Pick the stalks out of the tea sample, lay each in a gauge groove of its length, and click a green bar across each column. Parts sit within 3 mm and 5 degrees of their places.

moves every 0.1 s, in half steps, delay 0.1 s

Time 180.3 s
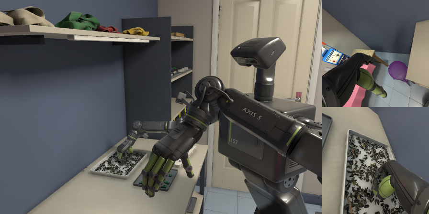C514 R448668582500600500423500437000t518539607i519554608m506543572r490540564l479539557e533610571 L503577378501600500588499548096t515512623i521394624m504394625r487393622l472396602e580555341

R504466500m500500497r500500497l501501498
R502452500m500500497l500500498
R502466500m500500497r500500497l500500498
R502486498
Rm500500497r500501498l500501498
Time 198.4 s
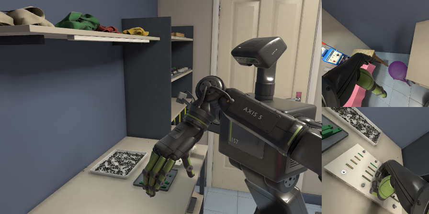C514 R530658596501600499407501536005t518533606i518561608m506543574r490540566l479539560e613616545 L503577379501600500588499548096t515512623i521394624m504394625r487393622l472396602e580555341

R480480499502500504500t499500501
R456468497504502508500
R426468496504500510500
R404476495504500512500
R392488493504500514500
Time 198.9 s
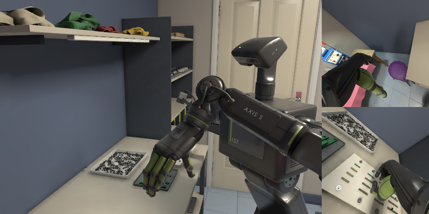C514 R515652596493600503407493537004t517533607i518561608m506543574r490540566l479539560e606619551 L504577378501600500588499548096t515512623i521394624m504394625r487393622l472396602e580555341

R390496493506500514500
R392496493506500514500
R396496493506500514500
R398500493506500514500
R404506493506500514500
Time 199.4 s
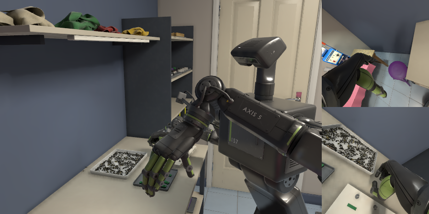C514 R488652595482598507409481536004t517533607i518561608m506543574r490540566l479539560e589627555 L503577379501600500588499548096t515512623i521394624m504394625r487393622l472396602e580555341

R426510494504500510500
R454514497502500506500
R480510499502500504500
hold
R504496498
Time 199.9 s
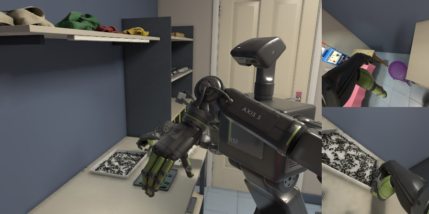C514 R473655594476597510410474535004t517533607i518561608m506543574r490540566l479539560e576631556 L503577379501600500588499548096t515512623i521394624m504394625r487393622l472396602e580555341

hold
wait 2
Rt504502501i500503502m500500501
Rt524513502i498517509m499502517r500499504l500500501
Rt541529495i501553507m498526544r498509534l499500516
Rt542544482i503569492m497578544r494550554l493522540
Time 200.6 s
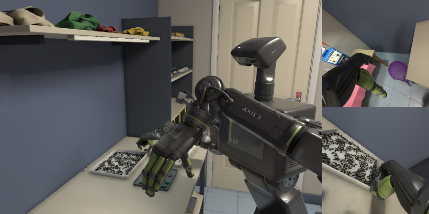C514 R474655594476596510410474535003t532540609i517572615m505543585r490539569l479539561e576631556 L503577379501600500588499548096t515512623i521394624m504394625r487393622l472396602e580555341

Rt522551470i507559480m499605508r493594532l482565536
Rt499545469i509531481r494594496l482580508
Rt492527479m501536479l485558486
Rt496510491i502498502m501507494r500515489
Rt499494505i494477519m500480514r500495504l498504496
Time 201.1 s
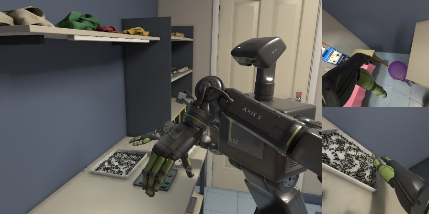C514 R474655594476596510410474535031t562600575i526642599m504650605r482640603l460616592e576631556 L503577379501600500588499548096t515512623i521394624m504394625r487393622l472396602e580555341

Rt494478514i491445529m499431520r502456520l501483510
Rt481464514i492420521m501401488r505413502l512441512
Rt469456503i498430506m502420458r507413464l519423482
Rt469463494i501458497m503463456r506447447l515442461
Rt480477495i501485497l510479462
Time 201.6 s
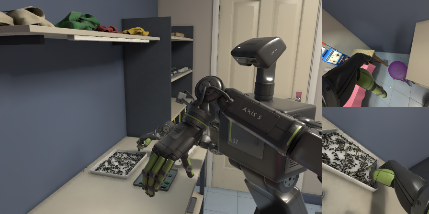C514 R474655594476596510410474535000t536561587i517556627m505546590r489545590l471546588e576631556 L503577379501600500588499548096t515512623i521394624m504394625r487393622l472396602e580555341

Rt492491496m500498493
Rt498498499i500499500m500500495r500500496l501500495
R498502492t498498499i500498499
R491512482t499499499
R491520480t498499498
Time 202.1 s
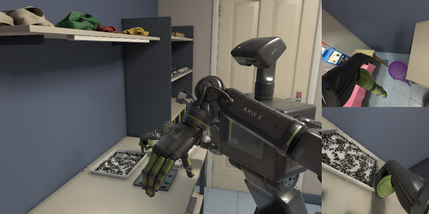C514 R473655593476596510410474535000t523545582i517549625m506544575r490540566l478539560e576631555 L503577379501600500588499548096t515512623i521394624m504394625r487393622l472396602e580555341

R494526486t499500499i500499500
R500524492i500498500
R504520494i500499500
R506512498i500501500
hold
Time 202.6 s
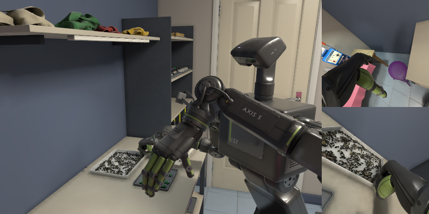C514 R472662590476596510410474535000t521544580i517547624m506544574r490540566l478539560e576634552 L503577379501600500588499548096t515512623i521394624m504394625r487393622l472396602e580555341

hold
R502498498
Ri500502501
R502500498
R502502500
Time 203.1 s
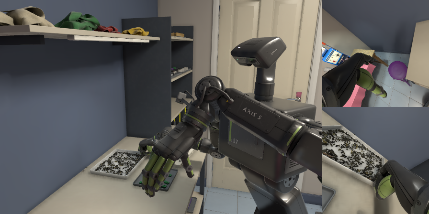C514 R472663590476596510410474535000t521544580i518546624m506544574r490540566l478539560e576634552 L503577379501600500588499548096t515512623i521394624m504394625r487393622l472396602e580555341

R502504500
R502504500
R502504500
R502506498i499500500
R502506498
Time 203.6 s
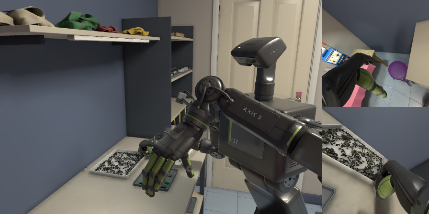C514 R472664590475596510410474535000t521544580i518548625m506544574r490540566l478539560e576634551 L503577378501600500588499548096t515512623i521394624m504394625r487393622l472396602e580555341

R502498500
hold
hold
hold
hold
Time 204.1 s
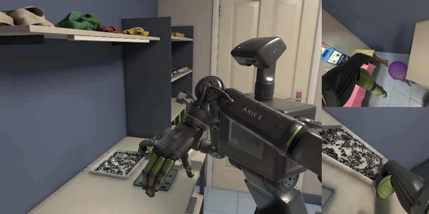C514 R472664590475596510410474535000t521544580i517548624m506544574r490540566l478539560e576634551 L503577379501600500588499548096t515512623i521394624m504394625r487393622l472396602e580555341

hold
R498498498i500501500
R496498498
R494498498
R492496500
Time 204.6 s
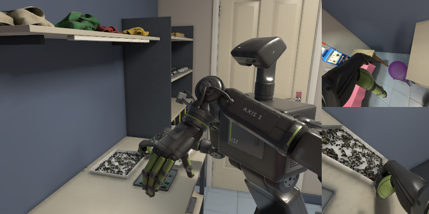C514 R472664590476596510410474535000t521544580i517546624m506544574r490540566l478539560e575634551 L503577379501600500588499548096t515512623i521394624m504394625r487393622l472396602e580555341

R484496498i499502501
R478496499500498500500
R484490498
R498480502i500501500
R510456508
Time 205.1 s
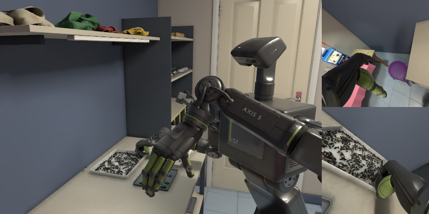C514 R467663590476597509410474535000t521544580i517548624m506544574r490540566l478539560e571634553 L503577379501600500588499548096t515512623i521394624m504394625r487393622l472396602e580555341

R514440512
R508456508
R504482502
hold
hold
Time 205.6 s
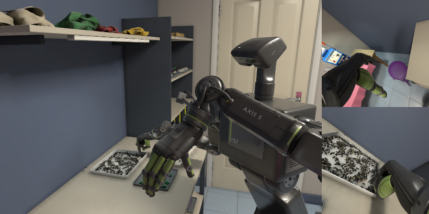C514 R469654592476597510410474535000t521544580i517548624m506544574r490540566l478539560e572632556 L503577379501600500588499548096t515512623i521394624m504394625r487393622l472396602e580555341

R505498518
R509498538
R512502554
R512508558
R509510548500502500500
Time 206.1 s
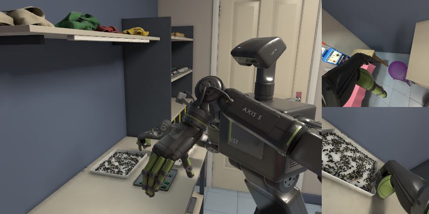C514 R470655601476597509410474535000t521544580i517548624m506544574r490540566l478539560e572628560 L503577379501600500588499548096t515512623i521394624m504394625r487393622l472396602e580555341

R507512528
R506508512
hold
R502498500
hold
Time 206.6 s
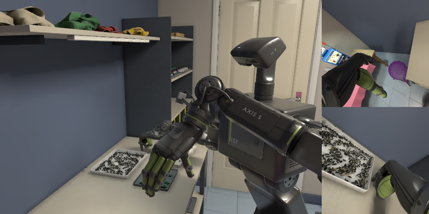C514 R471657606476597509410474535000t521544580i517548624m506544574r490540566l478539560e572627561 L503577379501600500588499548096t515512623i521394624m504394625r487393622l472396602e580555341

R500498496
R496498484
R491502474500498500500
R493512476
R498520486
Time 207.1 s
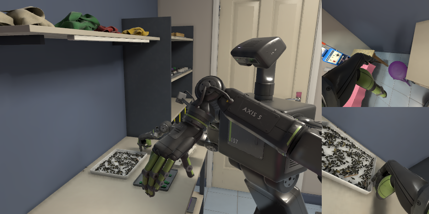C514 R470658603476597509410474535000t521544580i517548624m506544574r490540566l478539560e572628560 L503577379501600500588499548096t515512623i521394624m504394625r487393622l472396602e580555341

R500518498
R504514506
R504506506
hold
R502498498
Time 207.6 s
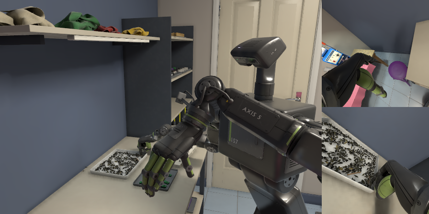C514 R470662603476597509410474535000t521544580i517548624m506544574r490540566l478539560e571629559 L503577379501600500588499548096t515512623i521394624m504394625r487393622l472396602e580555341

hold
hold
hold
hold
R502500500
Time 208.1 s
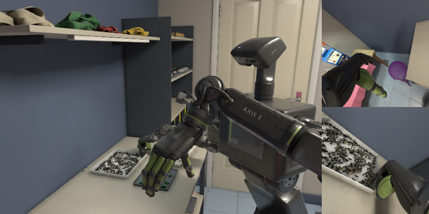C514 R470663603476597509410474535000t521544580i517548624m506544574r490540566l478539560e571630559 L503577379501600500588499548096t515512623i521394624m504394625r487393622l472396602e580555341

R502504498
R502504498
R502504500
R502504500i499503501
R502498500
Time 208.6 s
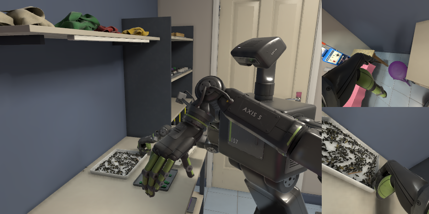C514 R470664603476597509410474534000t521544580i517548624m506544574r490540566l478539560e571630559 L503577378501600500588499548096t515512623i521394624m504394625r487393622l472396602e580555341

hold
R500498500
Ri500498500
Ri500498499
Ri500497499
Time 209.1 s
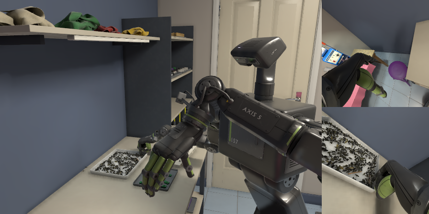C514 R470664603476597509410474535000t521544580i517550625m506544574r490540566l478539560e571630559 L503577379501600500588499548096t515512623i521394624m504394625r487393622l472396602e580555341

hold
R502496496
R502496494i500501500
R502498492
R500498490
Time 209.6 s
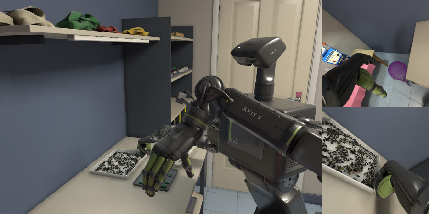C514 R470664602476597509410474535000t521544580i518545624m506544574r490540566l478539560e571630558 L503577379501600500588499548096t515512623i521394624m504394625r487393622l472396602e580555341

R497496482
R497496472
R497498466
R497498466
R497490478
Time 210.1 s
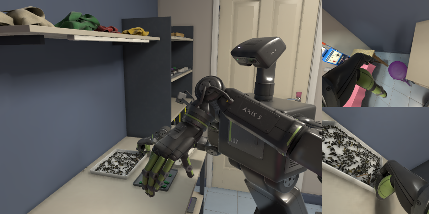C514 R469664596476597509410474535000t521544580i518545624m506544574r490540566l478539560e572632556 L503577379501600500588499548096t515512623i521394624m504394625r487393622l472396602e580555341

R500482494
R504462508
R509442518
R506452514
R504478504
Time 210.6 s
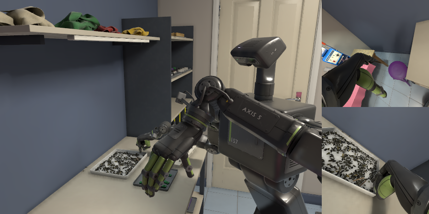C514 R469654597476597509410474535000t521544580i518545624m506544574r490540566l478539560e572630558 L503577379501600500588499548096t515512623i521394624m504394625r487393622l472396602e580555341

hold
hold
hold
R497496478
R493496452
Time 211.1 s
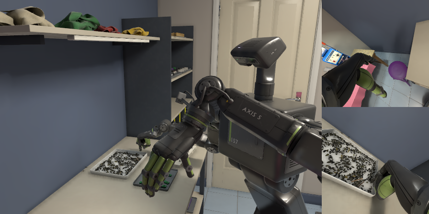C514 R469654597476597509410474535000t521544580i518545624m506544574r490540566l478539560e572630558 L503577379501600500588499548096t515512623i521394624m504394625r487393622l472396602e580555341

R490496428
R487498410
R483496404
R483498404
R485502410
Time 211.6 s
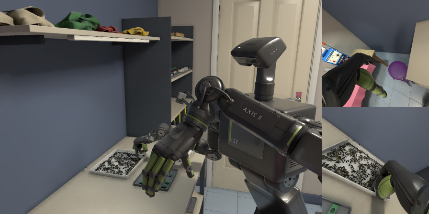C514 R465654575476597510410474535000t521544580i518545624m506544574r490540566l478539560e570636550 L503577378501600500588499548096t515512623i521394624m504394625r487393622l472396602e580555341

R488508418
R490512438
R495514460
R499508482
hold
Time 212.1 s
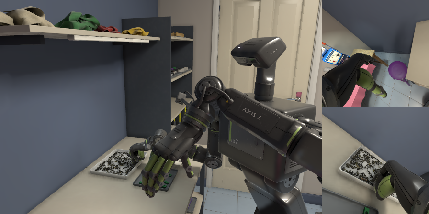C514 R462657558476597510410474535000t521544580i518545624m506544574r490540566l478539560e567642539 L503577378501600500588499548096t515512623i521394624m504394625r487393622l472396602e580555341

hold
hold
hold
R504496502500500502500
hold
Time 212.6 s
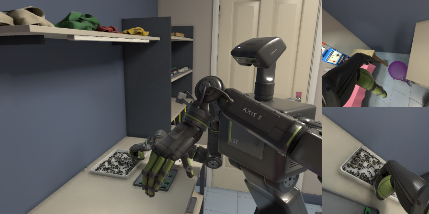C514 R462657559476597509410474535000t521544580i518545624m506544574r490540566l478539560e567642539 L503577378501600500588499548096t515512623i521394624m504394625r487393622l472396602e580555341

hold
R502498500
hold
hold
R496500492
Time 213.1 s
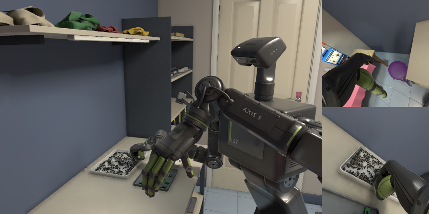C514 R463657559475596509410474535000t521544580i518545624m506544574r490540566l478539560e568642539 L503577378501600500588499548096t515512623i521394624m504394625r487393622l472396602e580555341

R489504482500498498500
R489512482
R496520490
R502520496
R506516498
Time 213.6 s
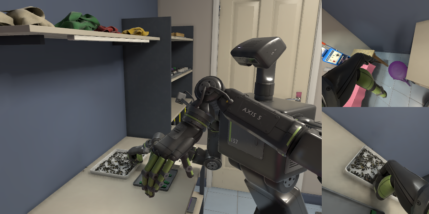C514 R460661556476597509409475534000t521544580i518545624m506544574r490540566l478539560e566643537 L503577378501600500588499548096t515512623i521394624m504394625r487393622l472396602e580555341

R506508500
R504502500
hold
hold
hold
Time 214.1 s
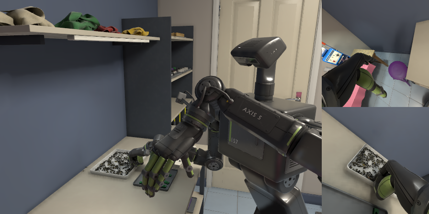C514 R461663556476597509409475534000t521544580i518545624m506544574r490540566l478539560e567643536 L503577378501600500588499548096t515512623i521394624m504394625r487393622l472396602e580555341

hold
R502498500
R502502500
R502504500
R502504500
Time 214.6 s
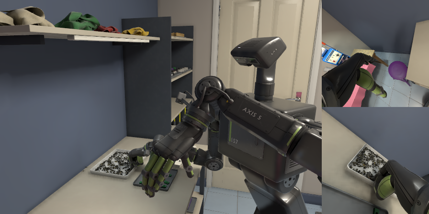C514 R461663556476597509410474534000t521544580i518545624m506544574r490540566l478539560e567643536 L503577378501600500588499548096t515512623i521394624m504394625r487393622l472396602e580555341

R502504500
R502506500
R502506500
R502498500
hold
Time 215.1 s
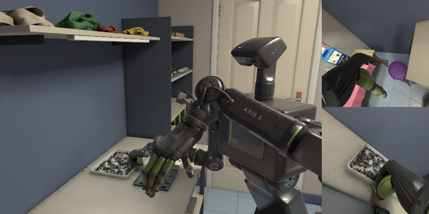C514 R461664556476597509410474534000t521544580i518545624m506544574r490540566l478539560e567643536 L503577378501600500588499548096t515512623i521394624m504394625r487393622l472396602e580555341

hold
R502498500
Ri499506502
Ri499503501
Ri499504501
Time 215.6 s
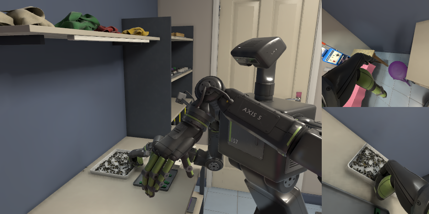C514 R461664556476597509410475534000t521544580i518546624m506544574r490540566l478539560e567643536 L503577378501600500588499548096t515512623i521394624m504394625r487393622l472396602e580555341

R500498500i499503501
R496498502i499504501
R494498502
R490498502
R482498505i499504501
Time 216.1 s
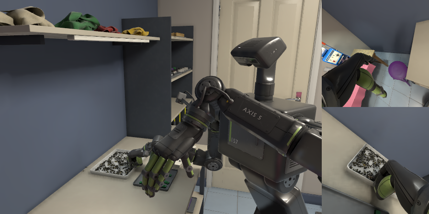C514 R459664556476597509409475534000t521544580i517547624m506544574r490540566l478539560e566643536 L503577378501600500588499548096t515512623i521394624m504394625r487393622l472396602e580555341

R480496507i499505501
R490488504
R502478502i499503501
R508454508i500501501
R512442512i500499500
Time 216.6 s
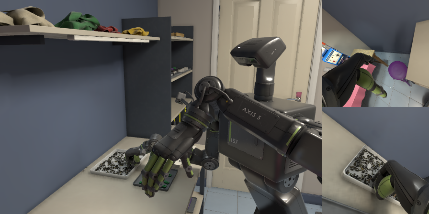C514 R457661557476597509409475534000t521544580i517549625m506544574r490540566l478539560e563643537 L503577378501600500588499548096t515512623i521394624m504394625r487393622l472396602e580555341

R508460510i500499500
Ri500499500
R502496500
hold
hold
